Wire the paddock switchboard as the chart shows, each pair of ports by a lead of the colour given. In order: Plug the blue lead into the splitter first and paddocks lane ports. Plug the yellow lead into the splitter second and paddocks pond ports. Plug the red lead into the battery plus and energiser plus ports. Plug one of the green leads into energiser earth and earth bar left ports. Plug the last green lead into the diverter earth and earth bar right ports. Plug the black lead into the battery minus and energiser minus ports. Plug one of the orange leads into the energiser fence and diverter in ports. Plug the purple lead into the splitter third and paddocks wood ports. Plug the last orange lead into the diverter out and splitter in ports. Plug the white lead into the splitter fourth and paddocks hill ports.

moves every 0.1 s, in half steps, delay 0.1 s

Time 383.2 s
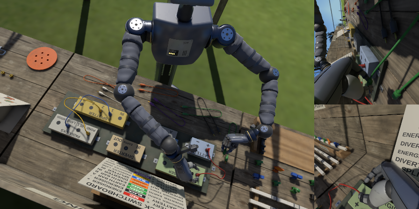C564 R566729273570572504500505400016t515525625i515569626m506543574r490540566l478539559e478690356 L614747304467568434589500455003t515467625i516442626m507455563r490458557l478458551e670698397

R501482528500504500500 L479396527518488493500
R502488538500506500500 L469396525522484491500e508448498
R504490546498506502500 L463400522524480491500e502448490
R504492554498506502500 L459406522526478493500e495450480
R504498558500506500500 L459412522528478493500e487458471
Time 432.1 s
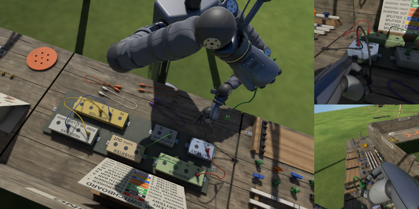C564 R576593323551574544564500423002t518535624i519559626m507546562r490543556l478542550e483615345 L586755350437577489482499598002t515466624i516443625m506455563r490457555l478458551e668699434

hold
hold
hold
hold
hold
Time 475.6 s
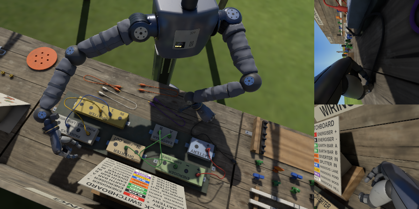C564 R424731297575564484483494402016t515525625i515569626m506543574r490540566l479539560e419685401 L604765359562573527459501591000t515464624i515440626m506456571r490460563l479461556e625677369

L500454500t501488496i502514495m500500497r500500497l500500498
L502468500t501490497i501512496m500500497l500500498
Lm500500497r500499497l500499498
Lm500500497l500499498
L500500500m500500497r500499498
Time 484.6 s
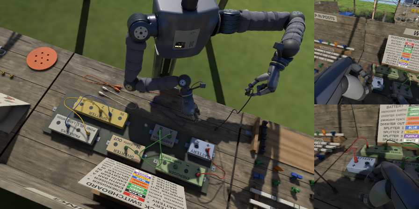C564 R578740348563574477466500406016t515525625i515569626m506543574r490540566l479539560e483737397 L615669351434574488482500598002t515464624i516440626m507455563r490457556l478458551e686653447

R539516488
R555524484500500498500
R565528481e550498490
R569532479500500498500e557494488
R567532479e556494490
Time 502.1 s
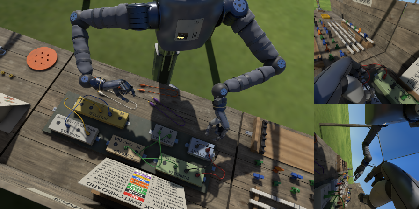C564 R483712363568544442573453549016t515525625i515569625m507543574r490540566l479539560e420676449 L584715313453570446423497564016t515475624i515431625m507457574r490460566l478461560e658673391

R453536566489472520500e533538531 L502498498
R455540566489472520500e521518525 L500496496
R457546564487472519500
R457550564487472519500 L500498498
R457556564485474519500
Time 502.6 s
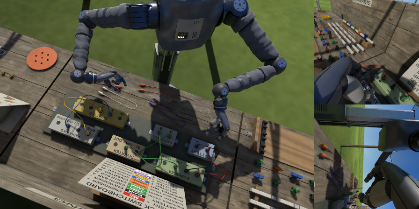C564 R470722382573552456563471572016t515525625i515569625m507543574r490540566l479539560e426681458 L584714313453570446423497564016t515475624i515431625m507457574r490460566l478461560e658672391

R461562564483474519500 L502498498
R463572561483476517500
R468578553485478517500 L502500500
R474580541487486513500 L500502498
R483578531490496510500 L500504498
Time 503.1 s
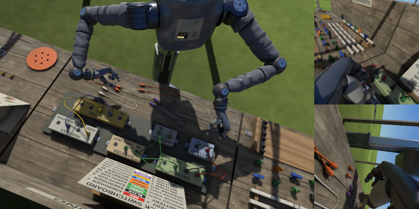C564 R460741399573558464548493587016t515525625i515569625m507543574r490540566l479539560e427680462 L585713313453570446423497564016t515475624i515431625m507457574r490460566l478461560e659672391

R491564518 L500508500
R498544508498500504500 L500510500
R500522502
R500508500
hold
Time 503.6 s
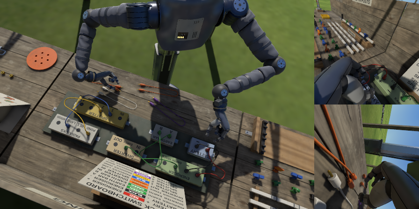C564 R457755404571559463547500588016t515525625i515569625m507543574r490540566l479539560e430684462 L584715312453570446423497564016t515475624i515431625m507457574r490460566l478461560e658673391

hold
R492518494496508492500
R485538487493514486500
R488542490492512490500
R496536496496504496500 L500500500
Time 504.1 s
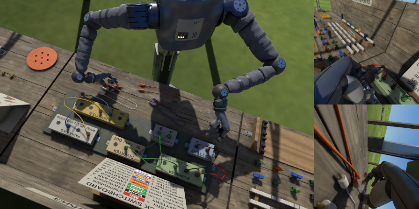C564 R456759402572555457551499586016t515525625i515569625m507543574r490540566l479539560e431687461 L585715312453570446423497564016t515475624i515431625m507457574r490460566l478461560e658673391

R500526500
R502516500
R502512502
R500512504
hold
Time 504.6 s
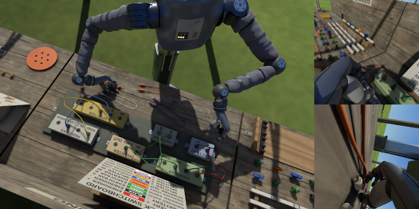C564 R455764401573552455553499585015t515525625i515567625m507543574r490540566l479539560e432691458 L585715312453570446423497564016t515475624i515431625m507457574r490460566l478461560e658673391

Ri501502501
Rt500505500i500498501
Rt500506500i501496501
Rt500506500i501495500
Rt500505500i500501500
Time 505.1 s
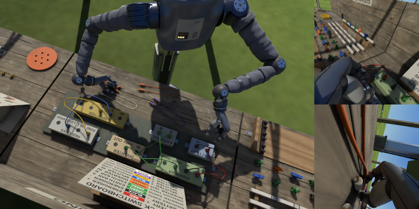C564 R455764401573552456553499585011t515528625i515565626m507543574r490540566l479539560e432691458 L585715312453570446423497564016t515475624i515431625m507457574r490460566l478461560e658673391

Rt500505500
Rt500505500
Rt500506499
Rt500506499
Rt501505498i501496499
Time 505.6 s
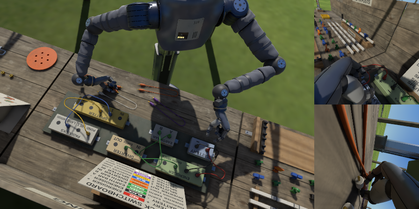C564 R455764401573552456553499585003t515535625i515562625m507543574r490540566l479539560e432691458 L585715312453570446423497564016t515475624i515431625m507457574r490460566l478461560e658673391

Rt501513495i502487496m500500498r500500498l500500498
Rt502520492i503479493m500500497r500500497
Rt503521491i504479492m500500497l501500497
R500506502m500500497r500500497
R500496502m500500497r500500497l501501497
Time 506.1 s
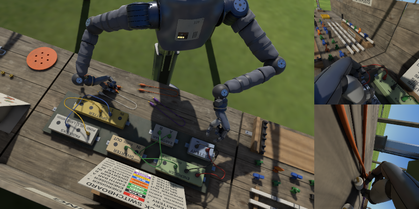C564 R455764401573552456553499585000t515538624i516560625m507543571r490540563l479539557e432691458 L585715312453570446423497564016t515475624i515431625m507457574r490460566l478461560e658673391

R500484504m500500497
R500466502t502520492m500500497r500500497l500500498
R500454500t501514495i501487495m500500497l500500498
R502468500t501508498i500492498m500500497r500501497l500500498
Ri500492497m500500497l500501498
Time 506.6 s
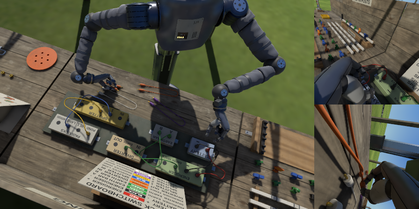C564 R455758402572553455553500585000t515538624i517560625m507544567r490540559l479540554e431687461 L584715312453570446423497564016t515475624i515431625m507457574r490460566l478461560e658673391

Rr500501498
R498500500t502509497m500501498r500501498l500501499
hold
hold
Ri501492498r499502499l500501499
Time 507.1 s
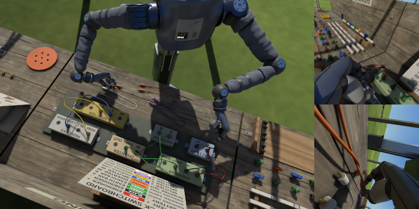C564 R455757401572553455553500585000t515537624i516561625m507544563r490542556l478541551e431686461 L584715312453570446423497564016t515475624i515431625m507457574r490460566l478461560e658673391

R498498502 L500498500
R486486503502504502500t501508497i501493498 L498490504
R478474507506506506500t501507498i501494498 L492482510500502500500
R488462507509512514500e503472534 L487484517500506500500e504488498
R506456506513518521500r500500501l500500501e518478549 L483492523500510500500
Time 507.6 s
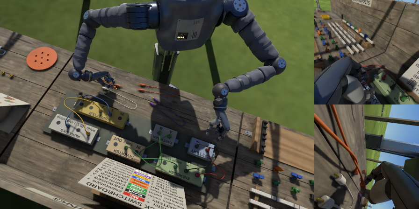C564 R452754402570555455555499584001t515537624i516561625m507545563r490543555l478542551e430684463 L584713313453570447423497564016t515475624i515431625m507457574r490460566l478461560e658672391

R522452503517520523500t501507498e528488551 L481498525500510500500
R528450497519520523500e530496545 L481500527500510500500
R532450493519520521500t501506498i500495499e531504535 L479504529500510500500
R534452491519520519500t501508497i501493498e531512527 L477506529500510498500
R538454490521520519500t501506498i501495499e531524515 L475508529502510498500
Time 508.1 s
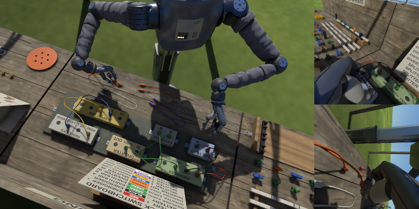C564 R457742402549575454569500573001t515537624i516561625m507545563r490543556l478542551e437681475 L579712320448570451429498571016t515475624i515431625m507457574r490460566l478461560e659672392

R541454488521520519500e526528505 L475510529502510500500
R541452486521520517500m500500501l501499500e506514494 L475510531500510500500
R541452484523520517500t500504499i500496499r500499500e485500483 L477512531500510500500
R541452480525520517500t500503499i500497499e471498471 L475512531500510498500
R539454478525520515500t499497502i499501501m499499511r500497510l501498508e462496458 L475512531500510498500
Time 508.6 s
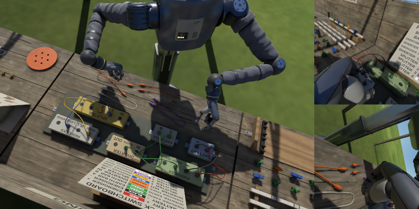C564 R467729399526590464581500559000t516542622i516557624m507544564r490543557l478541552e440684476 L572715329445571456436498577016t515475624i515431625m507457574r490460566l478461560e659674392

R539454478525520513500t499498502i500500502 L475514531500512500500
R541454478525520513500t499499502 L475516531500510500500
R541452474526520511500t500503501i501496501 L475514533500510498500
R539454474524520511500i501494500 L475512531500510498500
R523472483516512507500t500503499i500496499 L485510517
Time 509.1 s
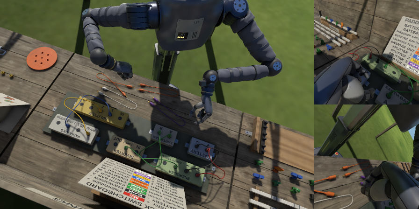C564 R477717393508598483590500543000t515541625i516556626m506543574r490540566l479539559e427682459 L565718338442572462444499583016t515475624i515431625m507457574r490460566l478461560e657677392

Rt501510497i501489496m500500498r500500498l500500499 L496504506
Rt501511496i502489496m500500497r500500497l500500497
R500498502500500500500t500504499i500498499m500500497
Rt500502499i500501500m500500498r500501498
Rt500502499m501500500r500501500l500500501
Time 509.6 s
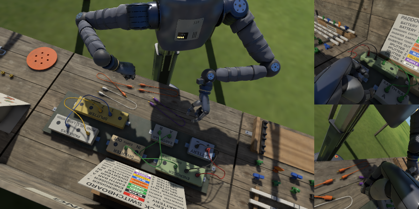C564 R479713392504599490592500538000t515540625i517550625m506544572r490540564l478539557e423680452 L563720340441572463446499584016t515475624i515431625m507457574r490460566l478461560e656679392

R500502500m500500502r500500501
Rr500500502l501500502
Rm500500502 L500500502
Rr500500501
Rm500500501r500500501l500500501
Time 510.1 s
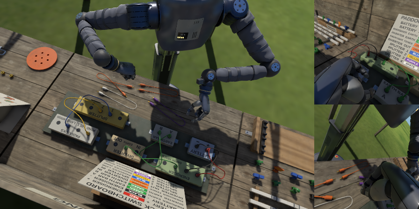C564 R479713392504599490592500538000t514539625i517550625m506543573r490540565l479539559e423680452 L563720340441572463446499584016t515475624i515431625m507457574r490460566l478461560e656679392

Rt500503499i500502500
hold
hold
hold
L500500500
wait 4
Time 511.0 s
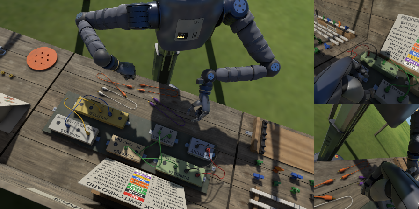C564 R479713392504599490592500538000t514539625i517550625m506543574r490540566l479539559e423680452 L563720340441572463446499584016t515475624i515431625m507457574r490460566l478461560e656679392

hold
hold
hold
hold
hold
hold
hold
hold
hold
hold
hold
hold
Ri500501500
hold
hold
hold
Ri500502500
hold
hold
hold
hold
hold
hold
hold
hold
hold
hold
hold
hold
hold
hold
hold
hold
hold
hold
hold
hold
hold
hold
Ri500501500
hold
hold
hold
hold
hold
hold
hold
hold
hold
hold
hold
hold
hold
hold
hold
hold
hold
hold
hold
hold
hold
hold
hold
Ri499502500
hold
Ri500502500
hold
hold
hold
hold
hold
hold
hold
hold
hold
hold
hold
hold
hold
hold
hold
hold
hold
hold
hold
hold
hold
hold
hold
hold
hold
hold
hold
hold
hold
Ri500501500
hold
hold
hold
hold
hold
hold
hold
hold
hold
hold
hold
hold
hold
hold
hold
hold
hold
hold
Ri499502500
hold
Ri500502500
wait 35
Ri500501500
hold
hold
hold
hold
hold
hold
hold
hold
hold
hold
hold
hold
hold
hold
Ri499502500
hold
hold
Ri500502500
hold
hold
hold
hold
hold
hold
hold
hold
hold
hold
hold
hold
R490498498500494494500
R478502497498488490500t500498499i499506501
R468518497491482484500t500490500i498514502
R464534500483480479500t501485499i498521501
R468546507479480479500i498520501
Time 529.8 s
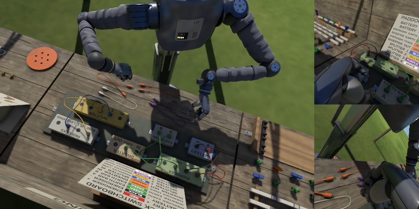C564 R475716391515598487588493548001t514534625i516556627m506543574r490540566l479539559e424682454 L563720340441572463446499584016t515475624i515431625m507457574r490460566l478461560e656679392

R474554509475482479500i499509498
R478562511473484481500t500498500
R481568513473484483500
R487576515471484485500
R491582516469486487500
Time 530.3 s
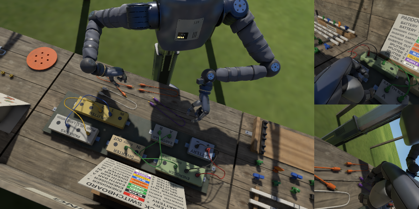C564 R469732393536588468577491563017t515524624i515569626m506544574r490540566l479539559e435688466 L563720340441572463446499584016t515475624i515431625m507457574r490460566l478461560e656679392

R497586516470492489500
R501586516474496491500
R501572512484498495500
R502554506492500500500t500501500
R500528500
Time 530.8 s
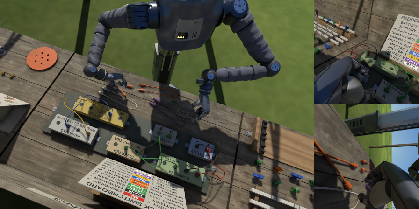C564 R469753396545576453573499568017t515524624i515569626m506544574r490540566l479539559e446695473 L563720340441572463446499584016t515475624i515431625m507457574r490460566l478461560e656679392

R500508500
hold
hold
R500518498506500508500
R500536496511498512500
R502540496510498508500
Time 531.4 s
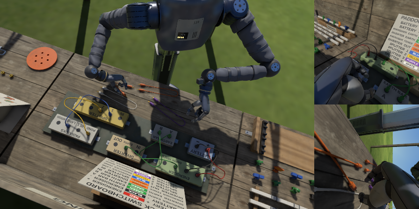C564 R469757396543577453573500568016t515525624i515569626m506544574r490540566l479539559e447696472 L563720340441572463446499584016t515475624i515431625m507457574r490460566l478461560e656679392

R500534498
R500524500
R500516500
Re508508500
hold
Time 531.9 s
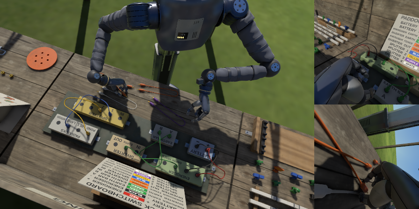C564 R469765396540581457573500569016t515525624i515569626m506544574r490540566l479539560e446698469 L563720340441572463446499584016t515475624i515431625m507457574r490460566l478461560e656679392

hold
Ri500499500
Rt501503501i500495500
Rt501504501i501494500
Rt501505500i501493500
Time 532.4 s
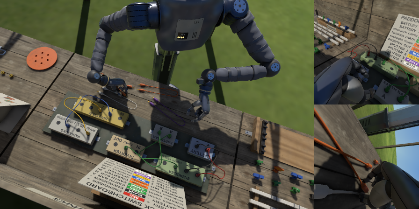C564 R469765396540581457573500569016t514526624i515569626m506544574r490540566l479539560e447699469 L563720340441572463446499584016t515475624i515431625m507457574r490460566l478461560e656679392

Rt501506500i501493500
R502504500t501507499i501492499
Ri501492499
Rt501506499i501492499
Rt501505500i501493500
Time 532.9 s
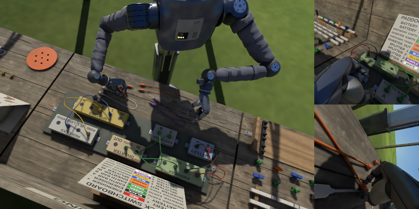C564 R469765396541581457573500569005t514532625i515561626m506543574r490540566l479539559e447699469 L563720340441572463446499584016t515475624i515431625m507457574r490460566l478461560e656679392

Rt501501500i501496499
Rt501510497i502487496m500500499r500500499l500500499
Rt503520493i504477491m500500497r500500497l500500497
Rt503525490i505472488l501500497
R498502498m500500497r500500497
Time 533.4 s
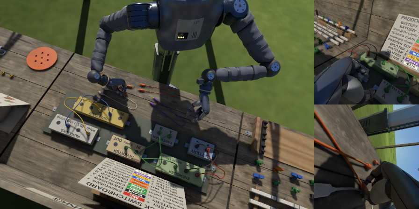C564 R469765396541581457573500569002t514534624i516559626m506544573r490540565l478539558e447699469 L563720340441572463446499584016t515475624i515431625m507457574r490460566l478461560e656679392

R498492498m500500497r500500497l501501498
R498478500m500500497l501500498
R500462500t503521493i503477491m500500497r500500497l500500498
R500456500t503514496i502484494m500500497l500500498
R502470500t502512497i501486495m500500497r500501497l500500498
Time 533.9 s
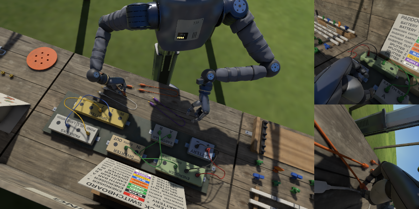C564 R469760396540581457573500568001t514535624i517558626m506544568r490540561l479540555e446697470 L563720340441572463446499584016t515475624i515431625m507457574r490460566l478461560e656679392

R500488502m500500497l500501498
R500498500m500500497r500501498l500501498
Rt502514496m500501498r500501498
hold
hold
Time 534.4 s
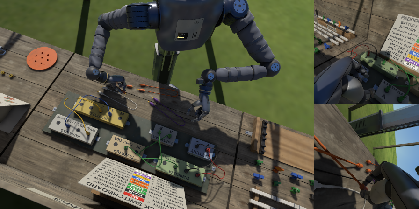C564 R469756396540581457573500569003t514533625i517557626m506544564r490542557l478541552e445696471 L563720340441572463446499584016t515475624i515431625m507457574r490460566l478461560e656679392

R478484499502502500500m500501499r499501499l500501499 L498486504
R456466496506502500500 L494472506502502502500
R445450482518508501500 L488466511506510504500
R447438466528514501500 L481466515510518504500
R456434452532516503500 L477470519512520505500e510466492
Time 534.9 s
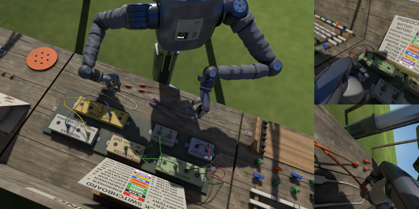C564 R460748393538585463576494565003t514533625i517557626m506546563r490542556l478542551e440693468 L561714342438572468450495587016t515475624i515431625m507457574r490460566l478461560e657677392

R466436447534514503500t501514496r500501500 L475476521512522505500e506468490
R474438445534514501500 L473480523512522505500e506470490
R480438443534514499500e441456421 L473482523512524505500e502476492
R484438441534514499500e443446418 L469484525512524505500e500478490
R491438440534514499500 L469486525512526503500
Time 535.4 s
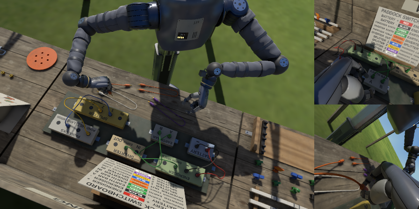C564 R452731380533593487584477550003t512533625i517557626m506546563r490543556l478542551e425686449 L553708349431571490470484594016t515475624i515431625m507457574r490460566l478461560e658669390

R497436440534514497500 L467488525512528503500
R501436440534514497500 L465490525512528503500
R507434440532514497500 L463492526510530500500
R512432442532514499500 L461492526510532500500
R518428445534516499500 L457494526508532500500
